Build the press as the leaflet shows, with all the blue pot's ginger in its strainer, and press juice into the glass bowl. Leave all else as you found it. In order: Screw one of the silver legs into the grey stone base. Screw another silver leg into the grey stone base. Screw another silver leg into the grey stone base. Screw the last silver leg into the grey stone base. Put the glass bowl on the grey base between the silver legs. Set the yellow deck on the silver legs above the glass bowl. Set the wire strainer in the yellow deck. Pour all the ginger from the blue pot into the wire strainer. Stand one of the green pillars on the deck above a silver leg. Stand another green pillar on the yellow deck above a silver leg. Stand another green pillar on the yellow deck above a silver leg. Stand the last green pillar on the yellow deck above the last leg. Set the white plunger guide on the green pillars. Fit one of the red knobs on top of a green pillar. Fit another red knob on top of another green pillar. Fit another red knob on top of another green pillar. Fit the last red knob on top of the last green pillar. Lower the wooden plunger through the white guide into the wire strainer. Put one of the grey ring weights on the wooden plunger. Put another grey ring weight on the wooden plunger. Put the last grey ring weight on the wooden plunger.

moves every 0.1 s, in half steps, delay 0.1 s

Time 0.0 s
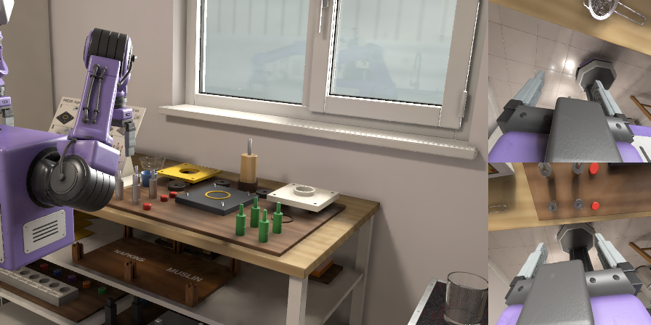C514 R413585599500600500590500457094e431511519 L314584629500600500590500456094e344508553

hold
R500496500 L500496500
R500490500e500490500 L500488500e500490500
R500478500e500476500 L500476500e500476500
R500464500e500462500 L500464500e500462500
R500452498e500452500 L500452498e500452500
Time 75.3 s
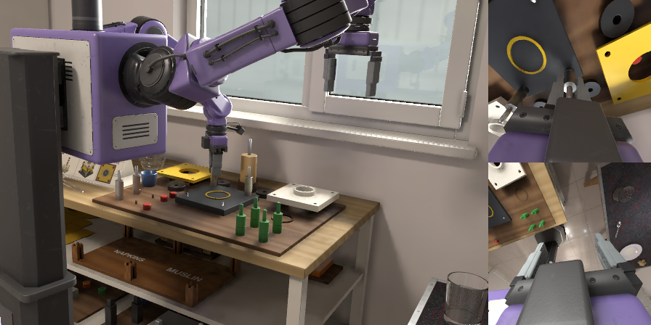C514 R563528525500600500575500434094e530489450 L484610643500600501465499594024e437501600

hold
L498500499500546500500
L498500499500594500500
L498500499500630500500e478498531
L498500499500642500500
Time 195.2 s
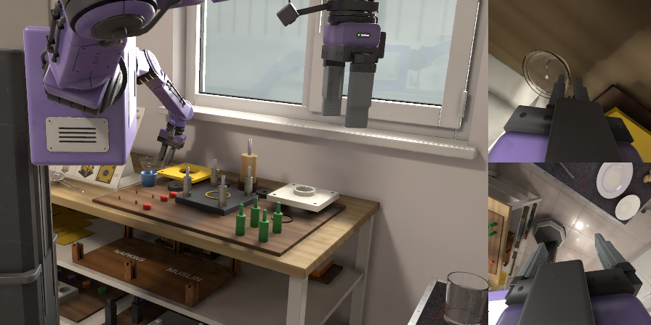C514 R540527425500600500515500401094e466489387 L431621714470595506593531480005e425525642

hold
hold
hold
hold
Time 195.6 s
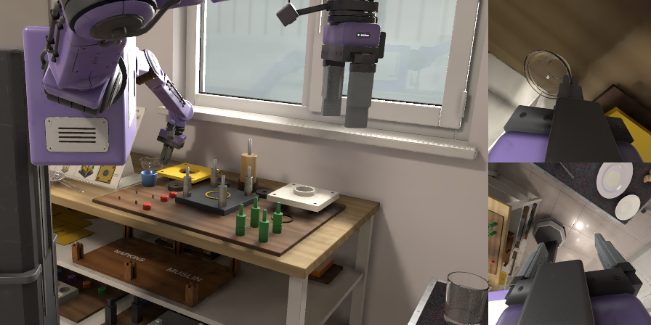C514 R539527424500600500515500401094e466489387 L431621714469595507593532480005e425525642

L502478498
L503456493
L509430480498502498500
L518412471e384520487
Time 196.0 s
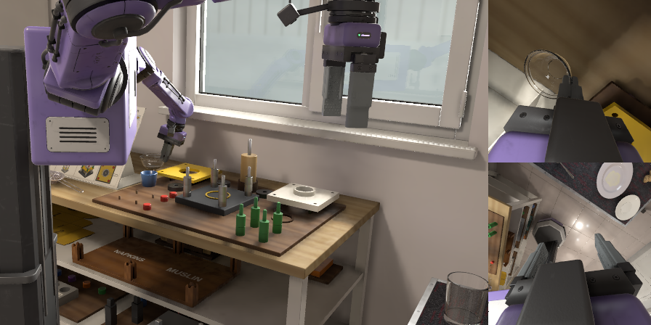C514 R540527425500600500515500401094e466489387 L431616713470595506593530480005e416524642

L525398466502504500500e393526479
L523388466504504501500
L524386464504504501500
L524388462502504502500
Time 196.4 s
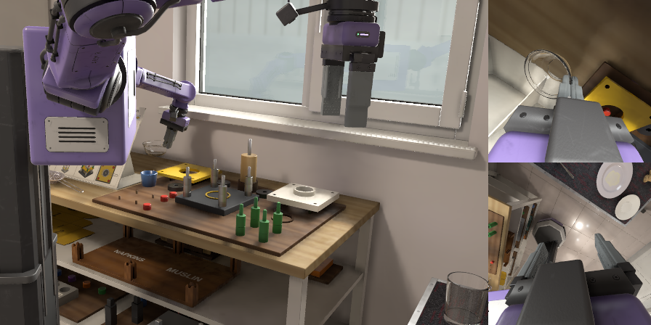C514 R539527425500600500515500401094e466489387 L436599707471595507593530478005e400528639

L526390459500504502500
L525392457498506502500
L532402450498506502500
L539414439498508502500
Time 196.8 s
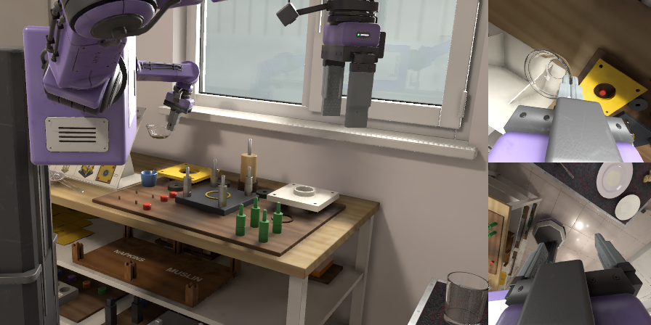C514 R539527425500600500515500401094e466489387 L440581700471595509592530475005e395527637

L550442423498508502500
L557468412498510502500
L561490405498510502500
L563502401498512502500
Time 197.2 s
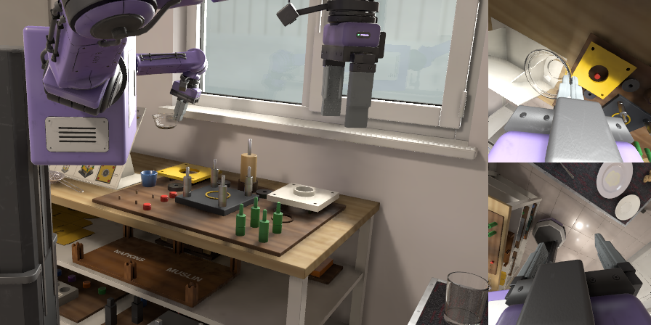C514 R539527425500600500515500401094e466489387 L449574687471595510591531471005e393525637

L563510401498512500500
L562512399498512500500
L564514398498510500500e522496509
L564514398498510500500
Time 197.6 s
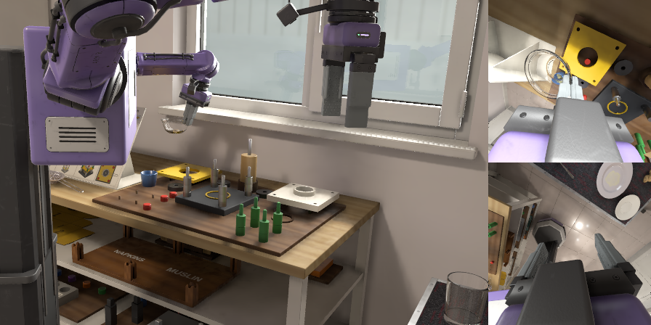C514 R539527425500600500515500401094e466489387 L459575671472595512588531465005e395524638

L565516400498510500500
L563516401498512500500
L563516401498512502500
L563516401498512502500
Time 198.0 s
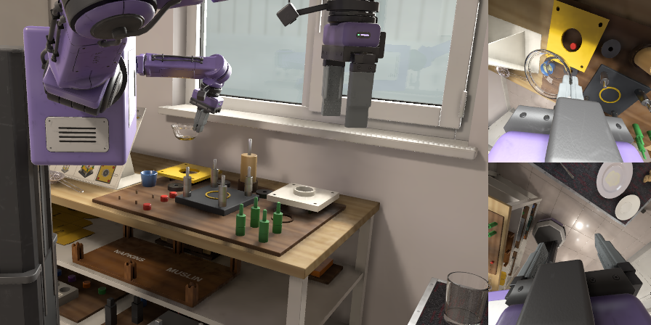C514 R540527425500600500515500401094e466489387 L470578654472595514586531459005e402523640

L563514401500510500500
L563514403500510500500
L561514403500510500500
L561514403498510500500
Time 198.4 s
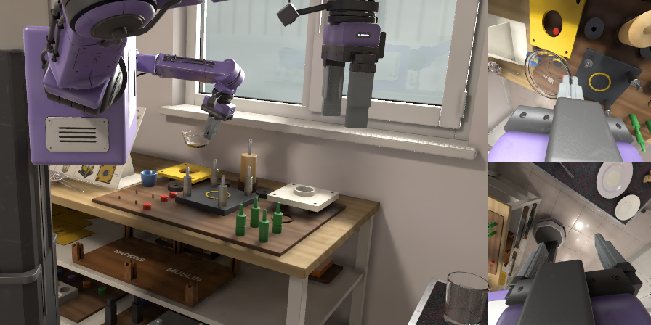C514 R540527425500600500515500401094e466489387 L481580638473595516583532454005e413520642

L561516403498512500500
L562522407500512500500
L554544418500510500500
L543568430
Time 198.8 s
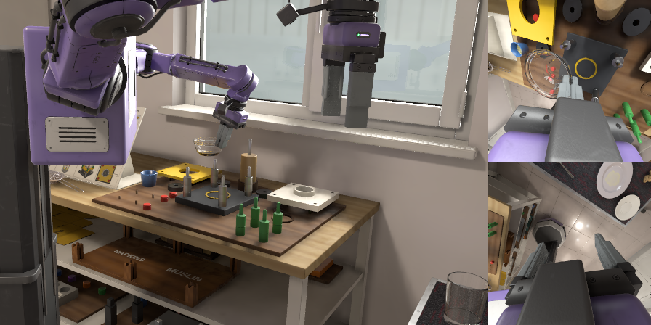C514 R540527425500600500515500401094e466489387 L491584623473595517580532449005e428518642

L534588446500506498500
L526598459
L519592470500504498500
L515576477
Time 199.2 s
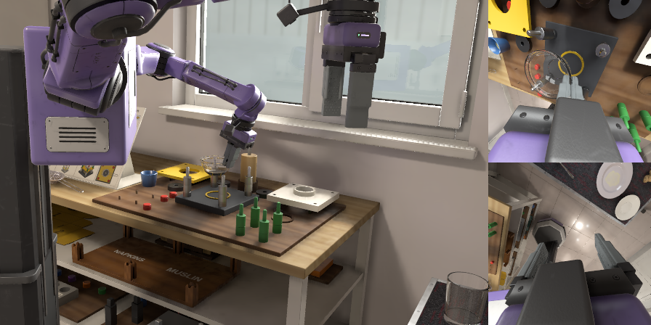C514 R540527425500600500515500401094e466489387 L496599614474595518579532447005e439520641

L508548487
hold
hold
hold
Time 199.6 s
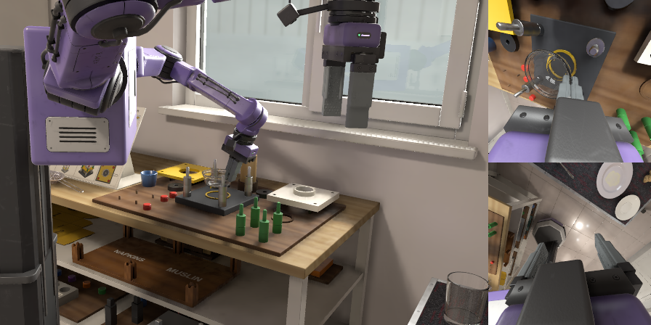C514 R540528425500600500515500401094e466489387 L497605613474595518578531447005e442521640

L500500502
hold
hold
hold
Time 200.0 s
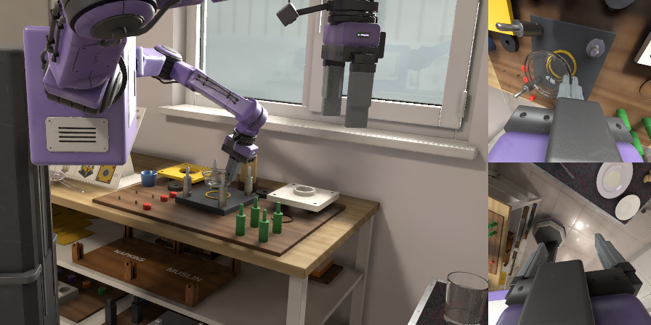C514 R540528425500600500515500401094e466489387 L497605613474595518578531447005e442521640

hold
L500512498503502506500
L502524498505502507500
L502532498505502507500
L504532499
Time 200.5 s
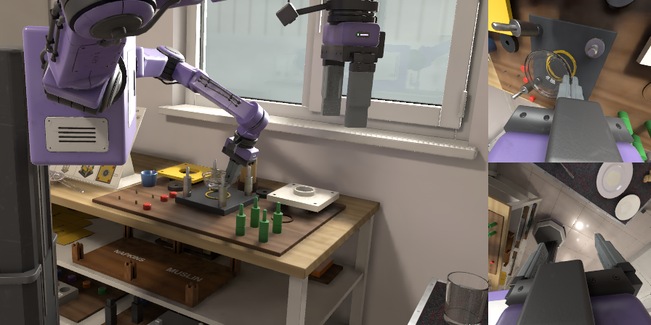C514 R539527425500600500515500401094e466489387 L497608613472594520577535447005e446522638

L502528500500500502500
L500520500
L498512500
hold
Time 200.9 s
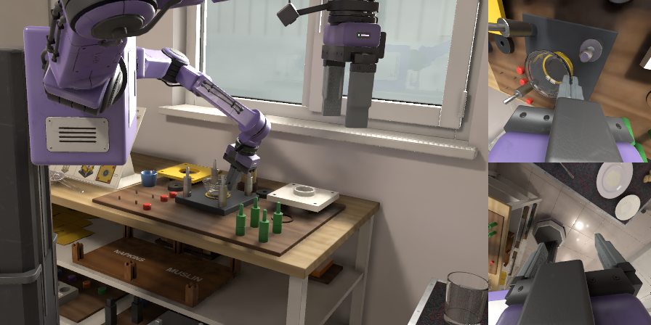C514 R539527425500600500515500401094e466489387 L497612613471594520577535447005e448523638

hold
hold
L500500500500500500518
hold
hold
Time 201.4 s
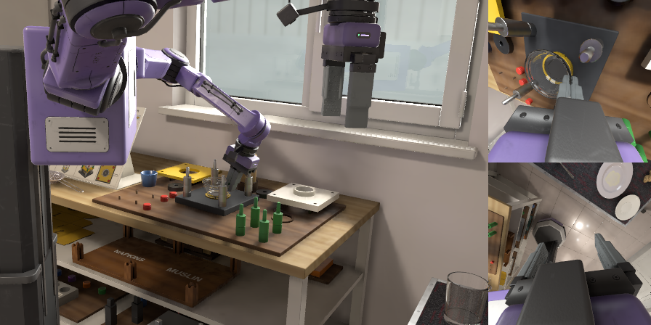C514 R540527425500600500515500401094e466489387 L497613613471593520577535447023e448523638

hold
L500492500e496506501
L500480500
L500462500
L500444500
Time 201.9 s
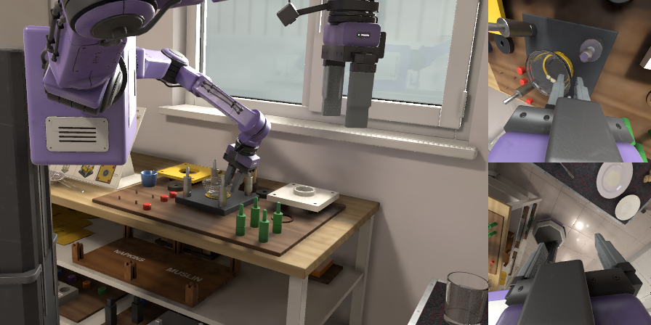C514 R540527425500600500515500401094e466489387 L497611613471594520577535447023e447523638

L500438498
L500442500
L500458500
hold
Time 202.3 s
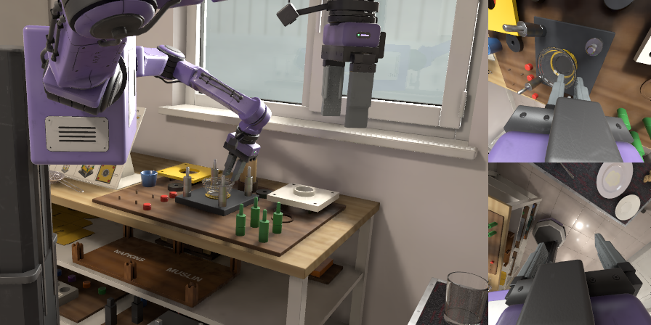C514 R539527424500600500515500401094e466489387 L497601613471594520577535447023e444520639

hold
hold
L500498500
hold
B500500501
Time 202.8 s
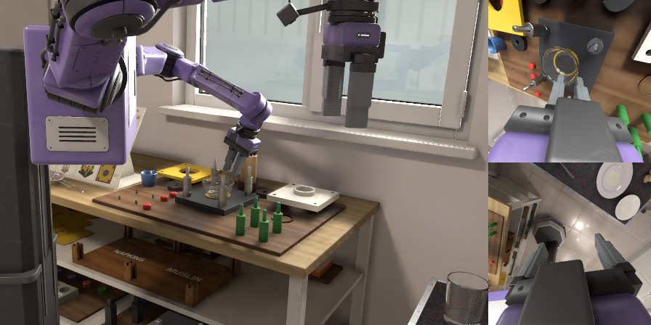C514 R540527425500600500515500401094e466489387 L497599613471593520577535447023e444519639

B500500507
B500500519
R500500502 L498502502 B500500533
B500500546
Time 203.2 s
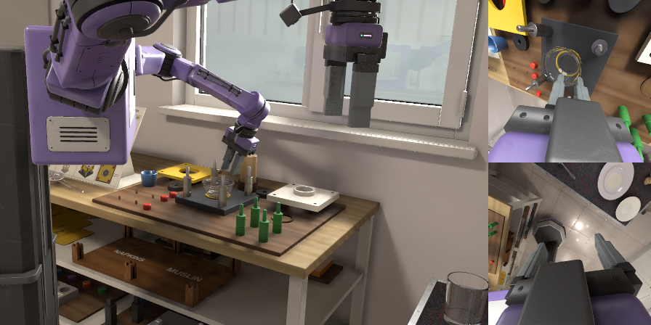C514 R541528427500600500517500401094e469489388 L495599614470593520578536448023e441519640

R501498506 L496502504 B500500556
B500500564
B500500570
R500500502 B500500574
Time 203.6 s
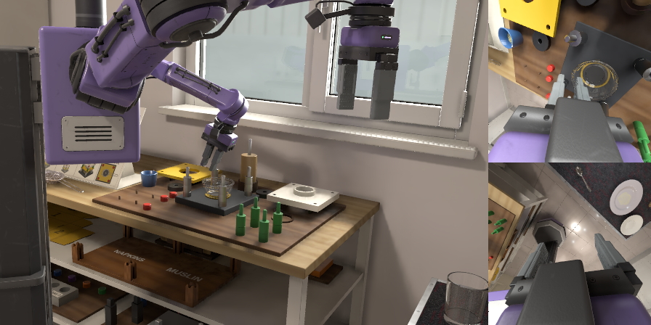C514 R554527453500600500535500406094e493489403 L473599628467593513586536464023e411519643

B500500576
L498500500 B500500574
B500500570
B500500563
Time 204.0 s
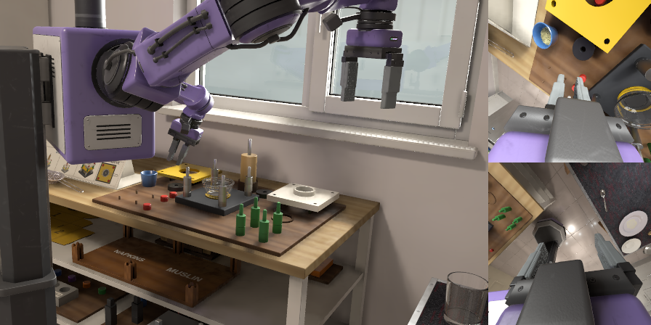C514 R562527483500600500553500415094e510488419 L448599638465593507592535482023e388519640

B500500554
R499500496 L501498498 B500500543
L503498499 B500500532
B500500518
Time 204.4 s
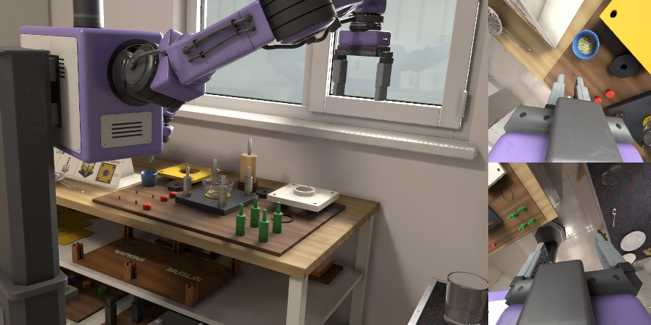C514 R564527510500600500568500426094e524488438 L423599642465594500594535499023e363519633

R502500496
L503500499
R502500496
L503500499
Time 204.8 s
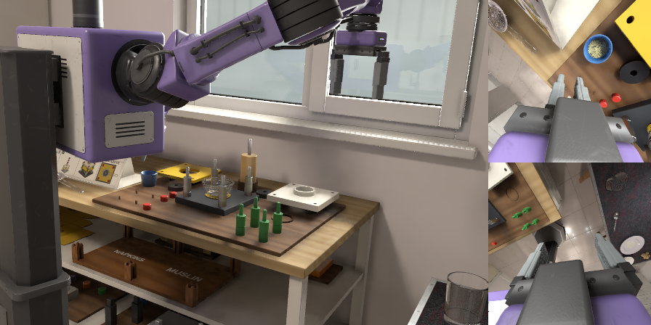C514 R564527512500600500569500428094e525489439 L421599642465594500594535500023e362519633

hold
hold
hold
hold
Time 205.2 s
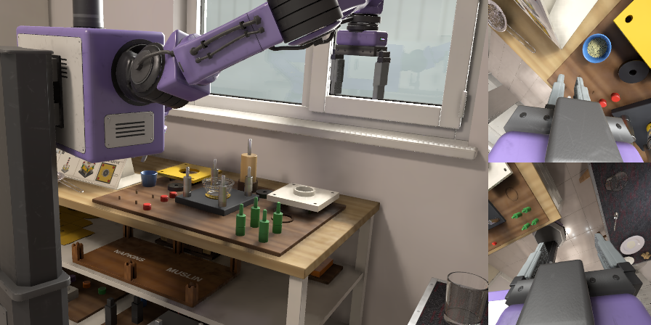C514 R564527512500600500569500428094e525489439 L421599642465593500593535500023e362519633

L520504510500506496500e510512503
L541508522497512492500
L572516539495522487500
L596520553493530481540
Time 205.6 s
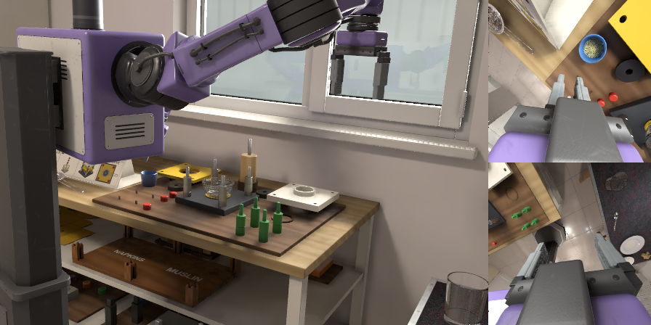C514 R564527512500600500569500428094e525489439 L425600644467594500594533496023e366521634

L616524563493536477540
L624526566495540473528e580524510
L629526569496540471500e580532505
L627526568493540472500e589536501
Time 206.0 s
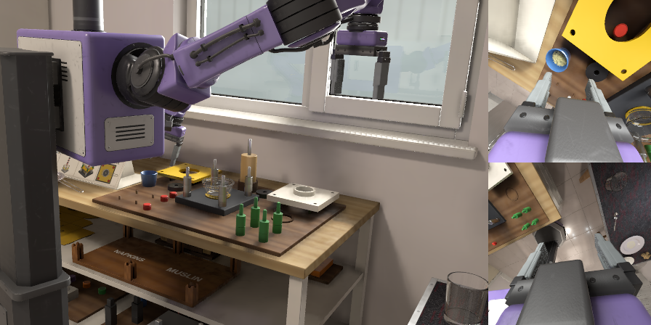C514 R564527512500600500569500428094e525489439 L444604654479598502595521476068e379524636

L626526565493540472500e593536496
L621524563495538473500e589536490
L602522551495532478500
L578516540497524483500
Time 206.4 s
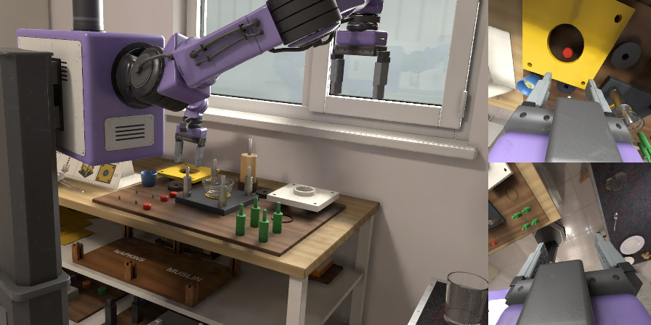C514 R564527512500600500569500428094e525489439 L464608665494600501589506455068e395530634

L546508524499514488500
L521504512
hold
hold
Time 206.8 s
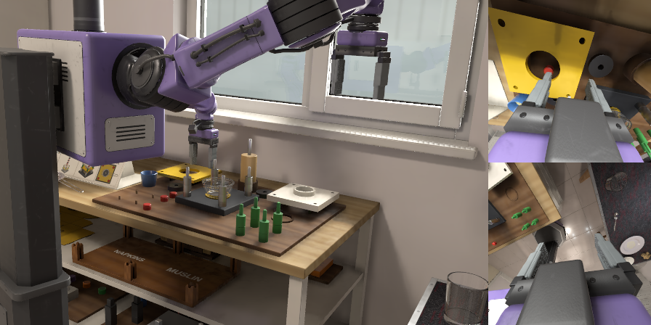C514 R564527512500600500569500428094e525489439 L472610668499600500585500448068e400532633

hold
hold
hold
L502520501500502500500
L504540502
